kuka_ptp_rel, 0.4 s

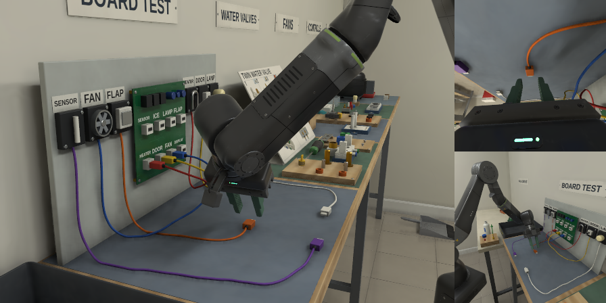R joints 21 45 92 -38 62 133, 434 -329 923, -37 -44 -82, 76 -65 0, 33. Torso joints 453. Camera 713 402 1230, -30 -92 -24, -95 30 1

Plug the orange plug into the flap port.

PTP_REL {A1 0.18, A2 2.65, A3 0.25, A4 -0.75, A5 -2.03, A6 2.19}
